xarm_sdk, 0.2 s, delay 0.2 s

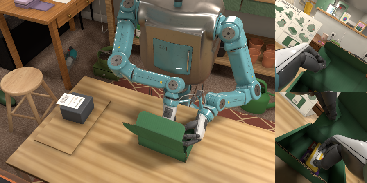R 515 117 762, 1 1 -100, 100 -1 1, 38, tips 16 21 124, 21 74 126, 4 74 125. L 599 178 867, 54 -77 -34, -81 -59 5, 0, tips 14 -40 124, 21 -48 125, 4 -48 124. Base. Camera 1248 334 1728, -66 -32 -68, -42 91 -2
right.set_servo_cartesian([515.4, 116.7, 762.1, 179.4, -0.4, 89.3])
right.set_gripper_position(335)
right.move_thumb(15.8, 21.2, 123.7)
right.move_index(21.1, 73.9, 125.5)
right.move_middle(3.7, 74.2, 125.0)
left.set_servo_cartesian([598.9, 177.8, 867.2, 172.1, -70.2, -46.5])
left.set_gripper_position(0)
left.move_thumb(13.8, -40.1, 123.6)
left.move_index(21.4, -48.3, 124.9)
left.move_middle(4.2, -48.0, 123.8)
base.move(0.0, 0.0, 0.0)

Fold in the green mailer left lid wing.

right.set_servo_cartesian([514.1, 116.0, 757.3, 180.1, -0.1, 89.5])
right.set_gripper_position(341)
right.move_thumb(15.7, 20.4, 123.8)
right.move_index(21.3, 73.4, 125.7)
right.move_middle(4.1, 73.8, 125.4)
left.set_servo_cartesian([560.9, 204.2, 857.6, 172.6, -65.2, -58.9])
left.move_thumb(13.9, -42.1, 122.6)
left.move_index(22.0, -49.8, 124.9)
left.move_middle(4.2, -49.4, 124.3)
